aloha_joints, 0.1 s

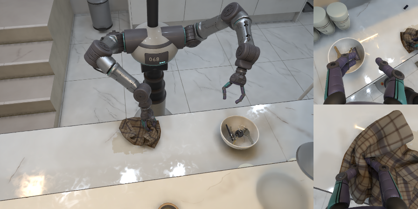R joints 121 18 46 96 96 42 -40, 426 -70 15, 42 11 -90, 39 -92 7, 0, tips 0 -10 96, 8 2 97, -8 2 97. L joints 152 36 22 80 -23 -46 62, 449 230 192, 54 -34 -77, -53 -85 0, 34, tips 0 23 96, 8 -22 96, -8 -22 96. Torso joints 235. Camera 968 -121 863, -62 9 -78, 14 99 0
[2.650, 0.628, 0.383, 1.404, -0.407, -0.811, 1.073, 0.40, 0.000, 0.023, 0.096, 0.008, -0.022, 0.096, -0.008, -0.022, 0.096, 2.119, 0.319, 0.808, 1.674, 1.668, 0.732, -0.700, 0.01, 0.000, -0.010, 0.096, 0.008, 0.002, 0.097, -0.008, 0.002, 0.097, 0.235]

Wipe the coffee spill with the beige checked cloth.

[2.648, 0.628, 0.384, 1.402, -0.407, -0.812, 1.072, 0.40, 0.000, 0.022, 0.096, 0.008, -0.022, 0.096, -0.008, -0.022, 0.096, 2.084, 0.297, 0.831, 1.605, 1.700, 0.735, -0.754, 0.00, 0.000, 0.018, 0.076, 0.008, -0.021, 0.081, -0.008, -0.020, 0.082, 0.235]
